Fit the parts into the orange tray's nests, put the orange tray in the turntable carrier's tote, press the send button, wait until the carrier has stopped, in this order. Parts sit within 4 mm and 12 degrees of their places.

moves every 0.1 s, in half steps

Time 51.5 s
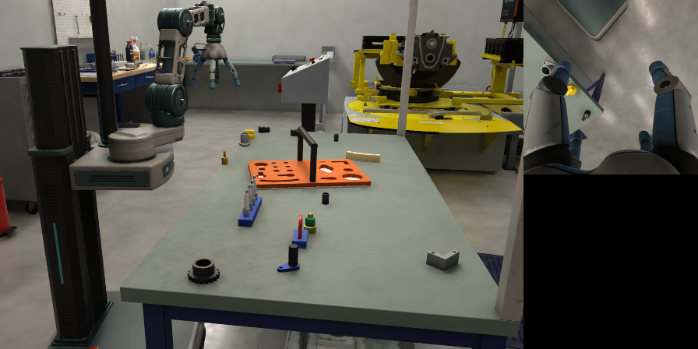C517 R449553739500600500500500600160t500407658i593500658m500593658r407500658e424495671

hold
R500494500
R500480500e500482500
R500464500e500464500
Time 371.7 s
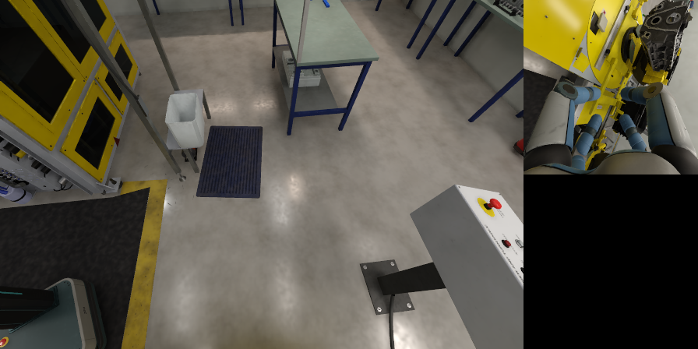C558 R304648116543564436477439424053t500464657i536500658m500536657r464500658e220629168

B490500504
hold
hold
hold
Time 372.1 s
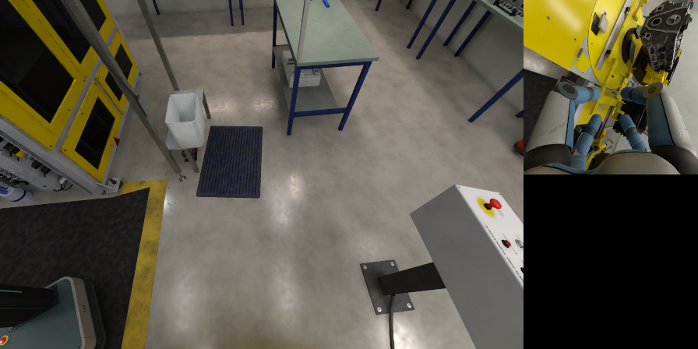C558 R304648118543564437478440424053t500464657i536500658m500536657r464500658e219629170

hold
hold
hold
B503500505
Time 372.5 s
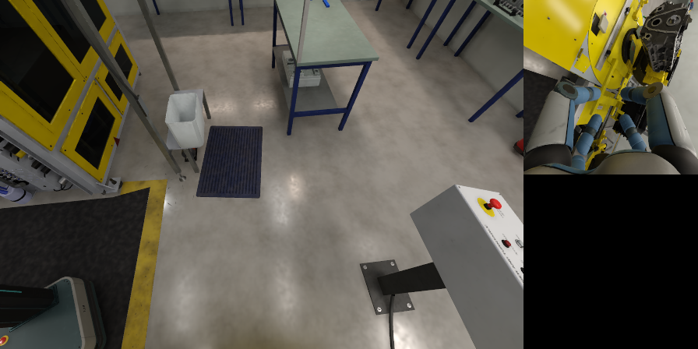C558 R304648118543564437478440423053t500464657i536500658m500536657r464500658e219629170

B506500511
B509500517
B512500523
B516500529
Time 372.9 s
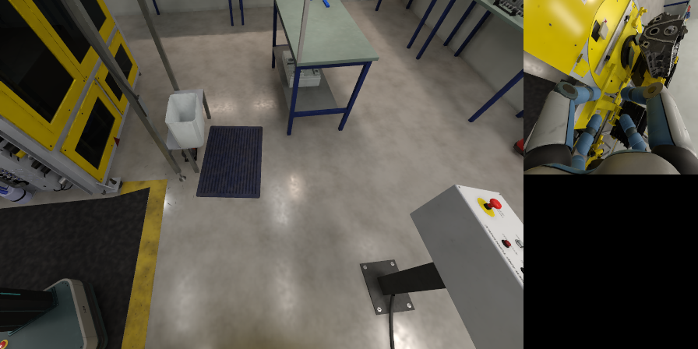C558 R310648121546564439481440423053t500464657i536500658m500536657r464500658e223629170

R500504500 B519501535
B521501540
R501504502 B524501544
B527501548
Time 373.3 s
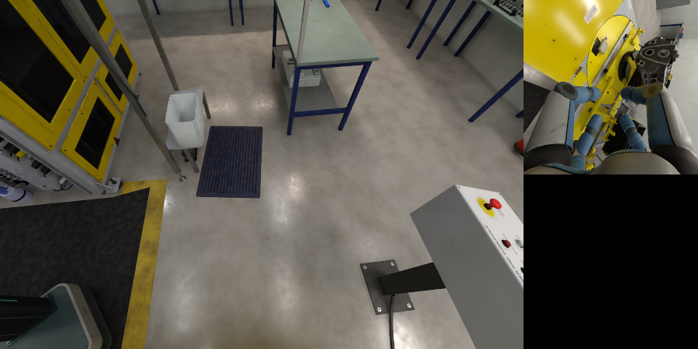C558 R329648134554564445492440421053t500464657i536500658m500536657r464500658e234629170

R502504499 B530502553
B532502558
B534502561
B536502565
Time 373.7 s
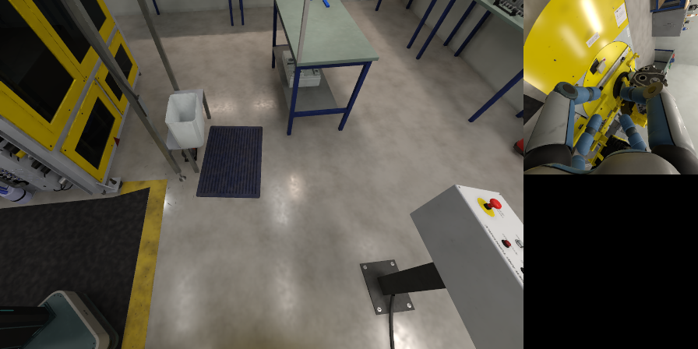C558 R350648153563564456506440421053t500464657i536500658m500536657r464500658e251629172

R500504500 B539503569
B540503572
B542503574
B543503576
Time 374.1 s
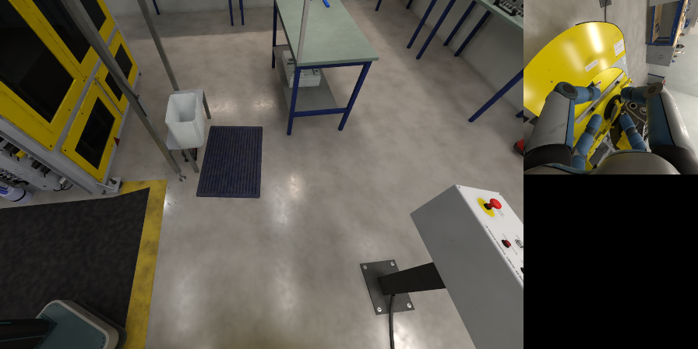C558 R372648183571564471524440424053t500464657i536500658m500536657r464500658e270629178

B545504579
B545504582
B546504582
B547504582
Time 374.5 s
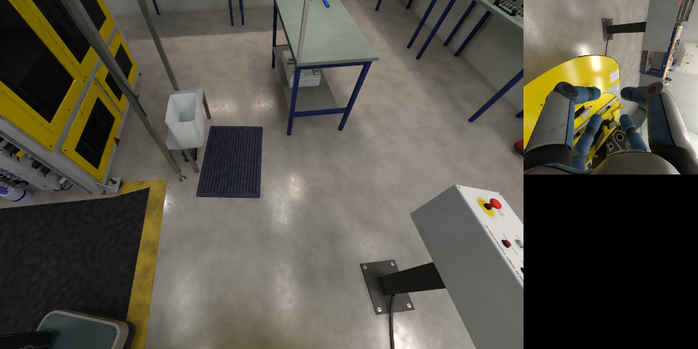C558 R388648222576564490542439432053t500464657i536500658m500536657r464500658e290629191

B547504583
B547504583
B548504583
B548504583
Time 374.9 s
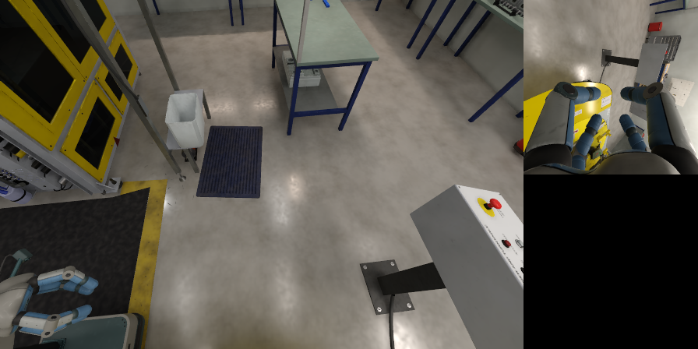C558 R395648255576565508557440443053t500464657i536500658m500536657r464500658e306629208

B547504583
B546504582
B545504580
B544504578
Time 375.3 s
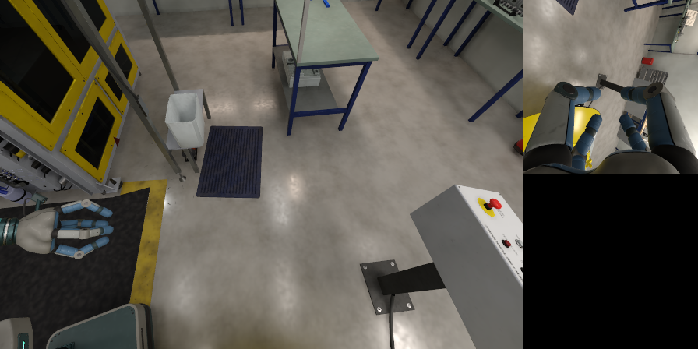C558 R390648298572564527569440460053t500464657i536500658m500536657r464500658e316629232

B542504574
B541504572
B539504569
B538504565
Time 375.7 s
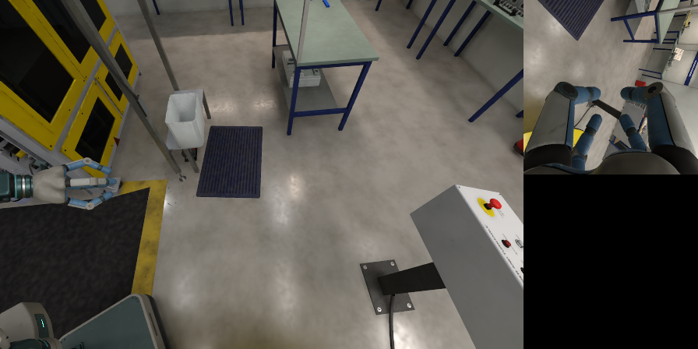C558 R376649338563564544577440479053t500464657i536500658m500536657r464500658e321629252

B536504562
B533503559
B529503555
R505494484 B528503548
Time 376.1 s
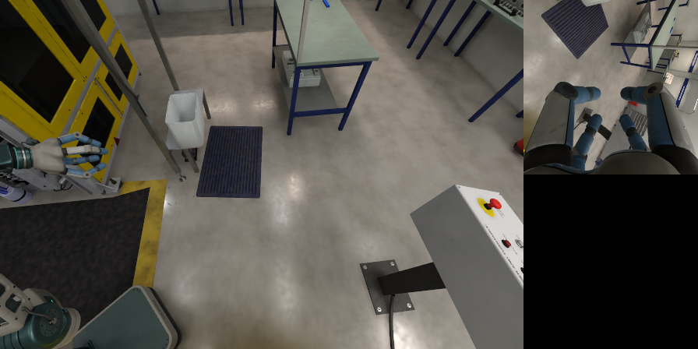C558 R359648362553564555579440493053t500464657i536500658m500536657r464500658e323628266

B526503542
B524503535
R497502500 B521502528
B518502524
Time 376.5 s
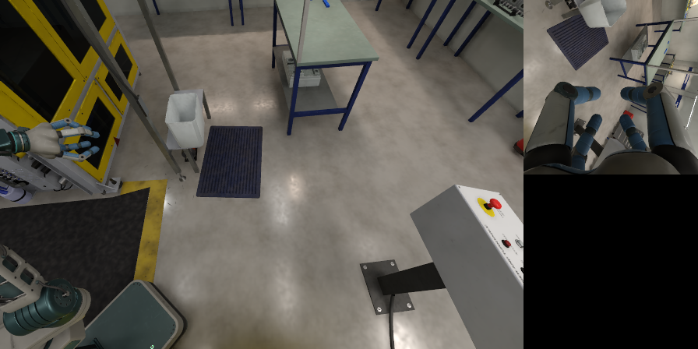C558 R346648378546564561580440503053t500464657i536500658m500536657r464500658e322628278

B514502520
B511502516
R499502496 B508502512
B505502508
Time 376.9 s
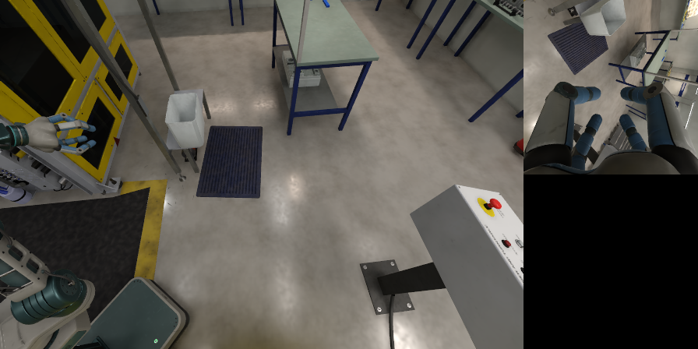C558 R341648384543564563579440507053t500464657i536500658m500536657r464500658e321628284

R499500496 B502502505
hold
hold
hold
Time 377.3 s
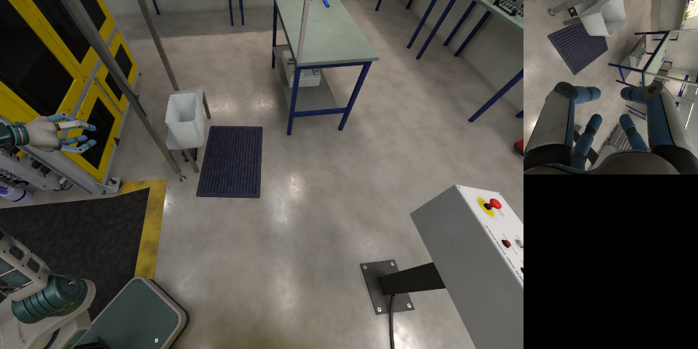C558 R341648385543564563579440507053t500464657i536500658m500536657r464500658e322628285

hold
R498502497 B500500499
B502500498
B506500495
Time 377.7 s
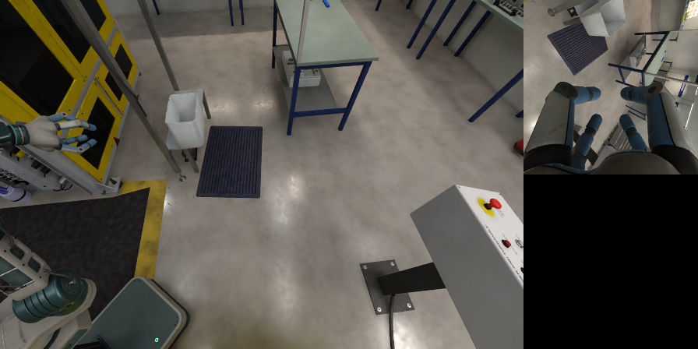C558 R341648385543564563579440507053t500464657i536500658m500536657r464500658e322628285

B510500492
B513500487
B517500482
B521499479
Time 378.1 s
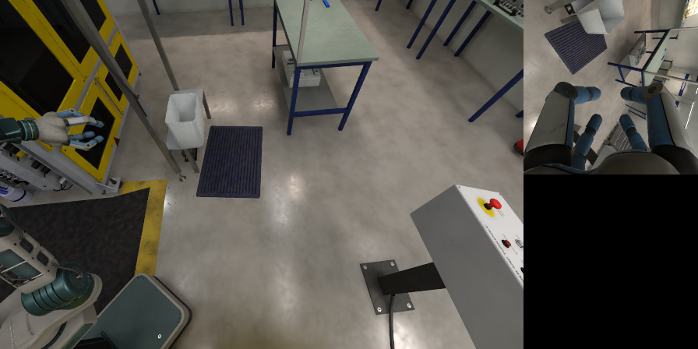C558 R347648390544564563579440506053t500464657i536500658m500536657r464500658e326628289

R499502498 B525499476
R500502497 B529499473
B532498470
B535498467
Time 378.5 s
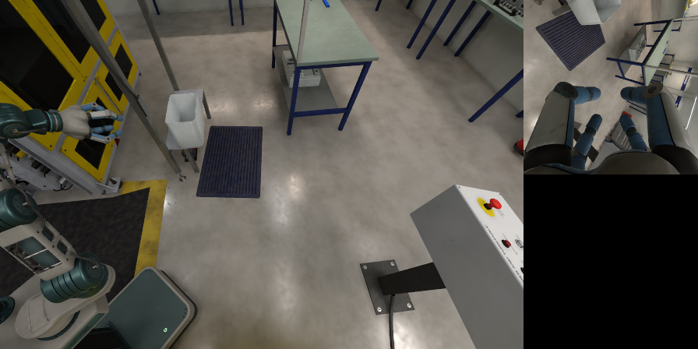C558 R364648398547564560580440502053t500464657i536500658m500536657r464500658e337628298

B539497467
B542497467
B545496467
B548496468
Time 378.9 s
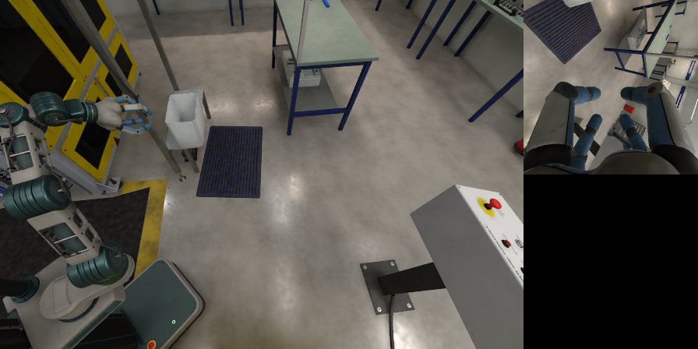C558 R387648405552564556580439496053t500464657i536500658m500536657r464500658e354628309

B551496468
B554496469
B556496469
B558496469
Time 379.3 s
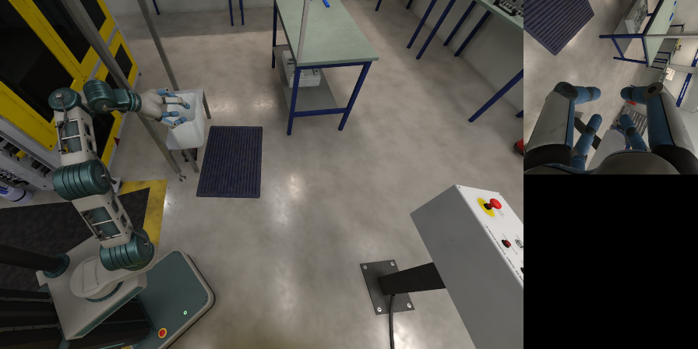C558 R424648415558564550579440486053t500464657i536500658m500536657r464500658e377628322

B561496468
B564496467
B565496466
B567496466
